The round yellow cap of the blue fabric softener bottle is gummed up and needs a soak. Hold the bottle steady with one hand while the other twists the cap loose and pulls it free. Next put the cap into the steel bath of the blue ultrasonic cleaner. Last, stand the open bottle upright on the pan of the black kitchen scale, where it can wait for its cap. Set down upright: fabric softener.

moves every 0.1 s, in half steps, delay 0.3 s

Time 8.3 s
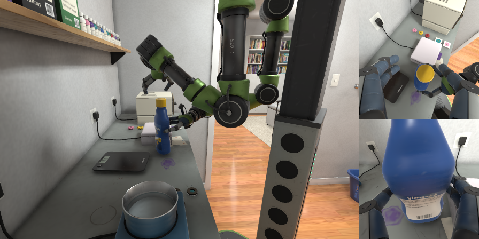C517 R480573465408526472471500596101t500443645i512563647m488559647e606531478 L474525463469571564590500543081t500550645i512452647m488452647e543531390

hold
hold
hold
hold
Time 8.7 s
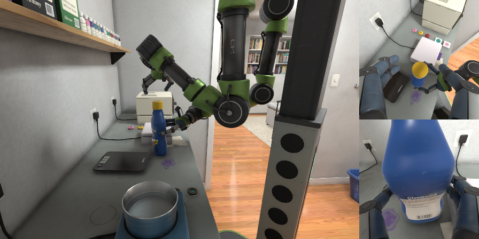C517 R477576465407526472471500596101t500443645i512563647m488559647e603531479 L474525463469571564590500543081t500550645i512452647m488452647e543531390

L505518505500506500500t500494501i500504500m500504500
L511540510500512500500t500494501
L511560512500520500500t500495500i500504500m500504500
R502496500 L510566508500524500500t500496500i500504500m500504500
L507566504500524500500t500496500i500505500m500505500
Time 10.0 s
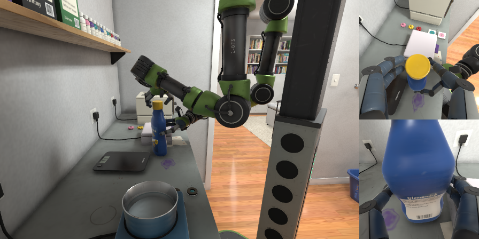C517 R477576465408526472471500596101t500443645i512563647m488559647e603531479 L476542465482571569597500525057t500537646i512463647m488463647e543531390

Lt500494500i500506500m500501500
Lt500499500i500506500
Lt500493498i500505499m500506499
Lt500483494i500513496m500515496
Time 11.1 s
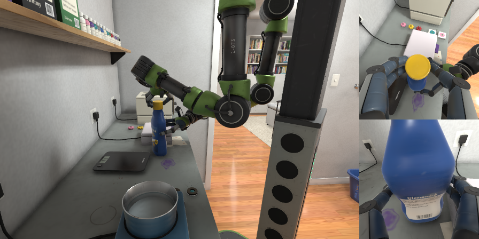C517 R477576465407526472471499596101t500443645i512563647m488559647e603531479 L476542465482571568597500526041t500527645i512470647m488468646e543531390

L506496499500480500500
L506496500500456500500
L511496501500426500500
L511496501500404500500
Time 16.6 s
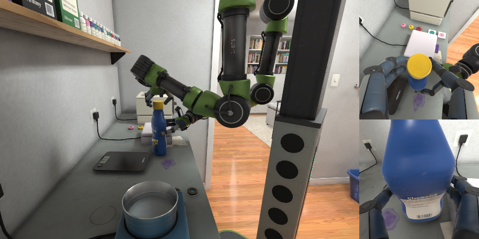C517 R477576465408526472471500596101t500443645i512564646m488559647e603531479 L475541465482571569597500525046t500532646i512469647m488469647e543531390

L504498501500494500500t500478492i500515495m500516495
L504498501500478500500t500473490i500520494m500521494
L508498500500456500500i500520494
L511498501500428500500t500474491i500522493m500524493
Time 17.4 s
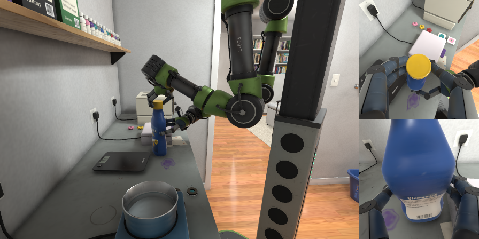C517 R477576465408526472471500596101t500443645i512564646m488559647e603531479 L476542465459572556581500559041t500529644i512471646m488470646e555528381

L505498505503412503500
L506498507503414503500
L506498509503410503500
L504498509503404503500
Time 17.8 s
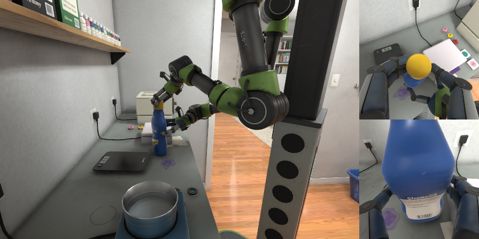C517 R478576465408526472471499596101t500443645i512563646m488559647e603531479 L476542465435572524537502593041t500529644i512471646m488470646e553525367

L504498507503406503500
L504496507501418504500
L505496503500442502500
L504496501
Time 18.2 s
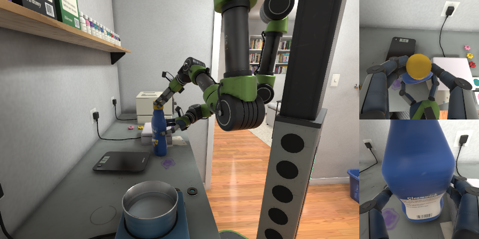C517 R478576465408526472471499596101t500443645i512563646m488558647e603531479 L476542465430571493491501600041t500529644i512471646m488470646e542528371

hold
hold
hold
hold
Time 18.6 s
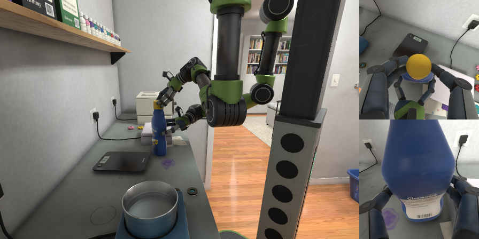C517 R477576465408526472471499596101t500443645i512563646m488558647e603531479 L476541466435571472460500592041t500529644i512471646m488470646e536531386

Lt500483495i500514496m500515496
Lt500496499i500504499m500504499
L503498497500502500500t500501500i500499500m500499500
L503498497t500502500i500497500m500497500
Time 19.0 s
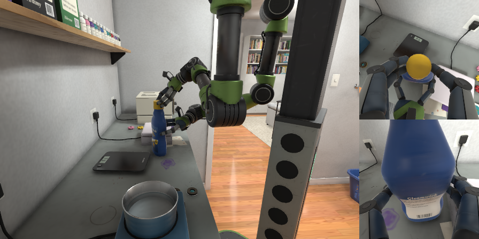C517 R477576465408526472471499596101t500443645i512563646m488558647e603531479 L476541466435571472460500592041t500529644i512471646m488470646e536531386

L503498497500502500500t500502500i500496500m500496500
L503498497500506500500t500504500i500494500m500495500
L503498497501520498500t500504500i500495500
L501498496502540493500t500505501i500496500
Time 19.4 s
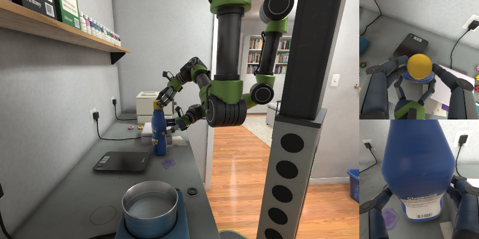C517 R477576465407526472471499596101t500443645i512563646m488559647e603531479 L477541466435571472461500592048t500533644i512469646m488468646e536531385

L500498494501562489500t500502501
L500498492500580485500
L502496491500588485500
L500494492500592484500
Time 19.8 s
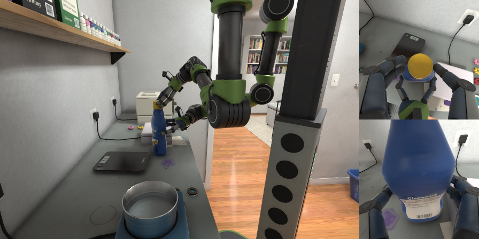C517 R477576466408526472471500596101t500443645i512563646m488559647e603531479 L476541466434573482474501597056t500538645i512464646m488464646e537531381

L501494496500594484500
L500494500498598484500
L500492502497600486500
L498492500493602487500
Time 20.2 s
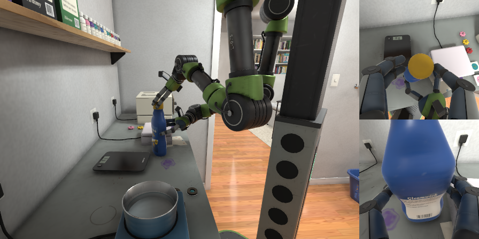C517 R477576465408526472471500596101t500443645i512564646m488559647e603531479 L476542464442580517531502595057t500538645i512464646m488464646e549528372

L498492499491592490500
L498494499490578492500
L500496498492552494500
hold
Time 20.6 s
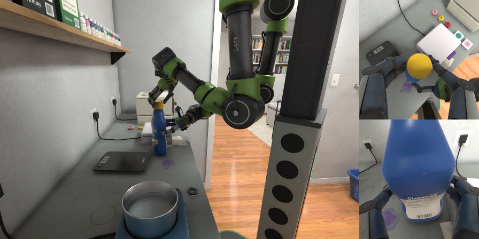C517 R477576466408526472471500596101t500443645i512563646m488559647e603531479 L476541465466584542578501563057t500538645i512464646m488464646e545530386

hold
hold
L506498499498502500500
L504500499
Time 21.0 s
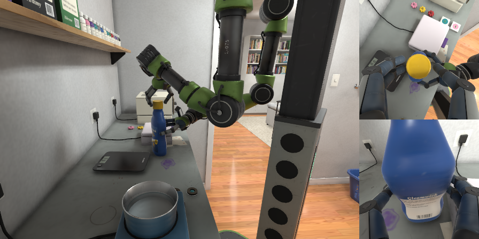C517 R477576465408526472471500596101t500443645i512564646m488559647e603531479 L475541465478586546590500544057t500538645i512464646m488464646e538531391

hold
hold
Rt500532499i500475502m500476500 L502498500500498500500t500494500i500506500m500506500
Lt500488500i500512500m500512500
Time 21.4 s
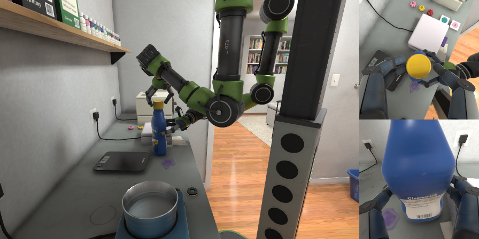C517 R477576465408526472471500596101t500443645i512564646m488559647e603531479 L476541465478587545591500543057t500538645i512464646m488464646e537531392

L504498499t500488500i500512500
L504498499500498500500t500495500i500503500m500503500
Lt500491497i500505498m500506498
L504500499500494500500t500480493i500513496m500515496
L504500499500478500500t500473489i500520493m500522493
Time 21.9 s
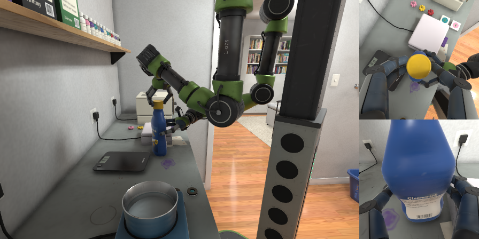C517 R477576465408526472471500596101t500444645i512564646m488559647e603531479 L476541465478587545590500543043t500531646i512471647m488470647e538531392

L506498500500458500500t500475490i500520494
L509498502500434500500t500474490i500523493m500525493
L509498502500414500500
L509496502500400502500
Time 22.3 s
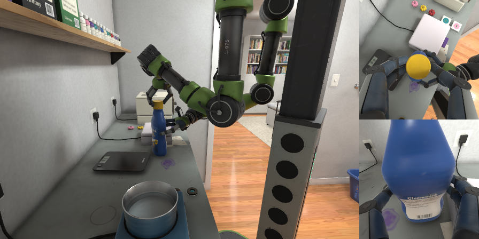C517 R477576465408526472471500596101t500443645i512564646m488559647e603531479 L476541465476587544588500547041t500529645i512471646m488470646e539531391

L509498502500394502500
L507498504502394501500
L505498505502394501500
L504498507503394503500
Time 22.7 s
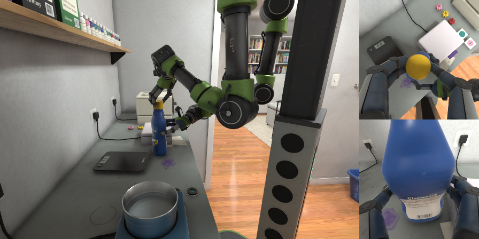C517 R477576465408526472471499596101t500443645i512563646m488559647e603531479 L476541465458587524552502585041t500529644i512471646m488470646e546530381

L504496507503396503500
L504496507503410503500
L505496505502428501500
L505492503500454502500
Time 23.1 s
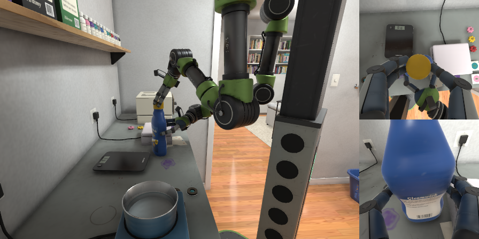C517 R478576465408526472471499596101t500443645i512563646m488559647e603531479 L476541466451587499501502600041t500529644i512472646m488471646e541530381

L504488499
L503488497
hold
hold
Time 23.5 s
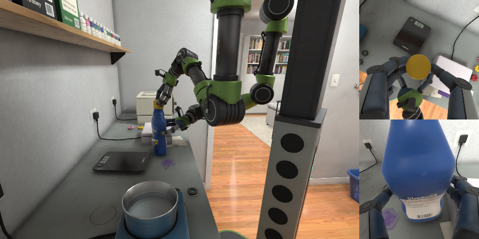C517 R477576466408526472471500596101t500443645i512564646m488559647e603531479 L476540466455587478457500590041t500529644i512471646m488470646e535531390

hold
hold
hold
L504486499
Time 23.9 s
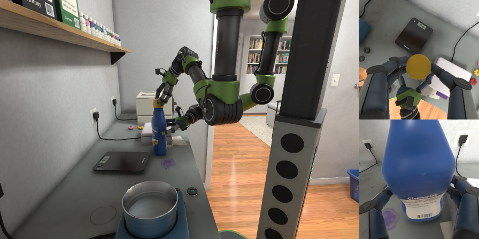C517 R477576465407526472471500596101t500443645i512564646m488559647e603531479 L476539466456587476454500589041t500529644i512471646m488470646e535531392

L504472499
L504456499
L501446496
L492438475
L481442449
L469466417500496500500
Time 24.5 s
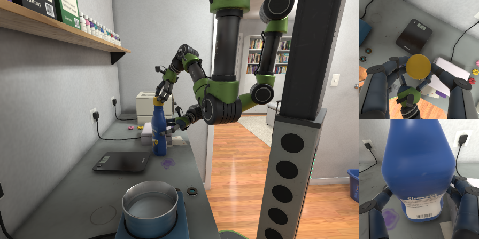C517 R477576465407526472471500596101t500444645i512564646m488559647e603531479 L476534466456587477454500589041t500529644i512471646m488470646e534531395

L459496395500494500500
L454518382500492500500
L453526378498492500500
L453526378499490502500
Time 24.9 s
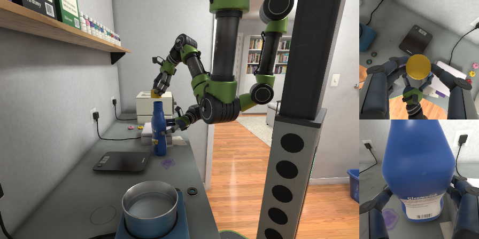C517 R477576466408526472471500596101t500444645i512564646m488559647e603531479 L472526457456587476453500588041t500529644i512471646m488470646e535531392

L453526380499490502500
L453526380500490502500
R502494500 L453528380500490500500
R502478500 L451526380500490502500
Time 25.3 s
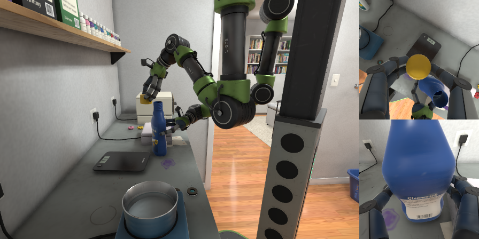C517 R477576465408526472471500596101t500444645i512564646m488559647e603531479 L464531436458587474449500586041t500529644i512471646m488470646e546530381

R501460498 L451526380499490502500
R494436493 L453526380499490502500
R485424481 L455526377498490500500
R462438462 L457528377498490500500
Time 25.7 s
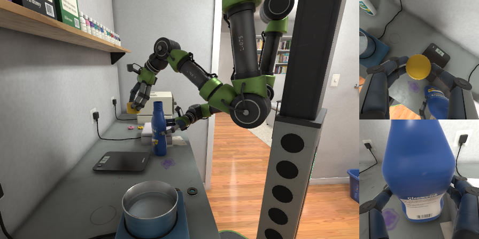C517 R477575465408526472471500596101t500444645i512564646m488559647e603531479 L456535418459587472444500583041t500529644i512471646m488470646e555528382

R440462443 L457528377498490500500
R425484430 L462528375499490502500
R419494425 L468528374500490500500
R421496425 L480530371500490500500t500474492m500524492
